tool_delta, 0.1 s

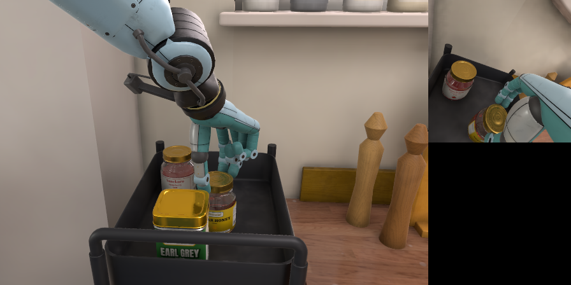R 5 281 527, 1 100 0, 51 0 86, 62, tips 18 16 148, 28 95 149, 7 95 149, -12 48 78, -25 47 71. Camera 1069, 0 38 92, 100 0 0

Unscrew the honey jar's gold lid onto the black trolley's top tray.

R500500500500500500485t500509500i500491500m500491500l500500500
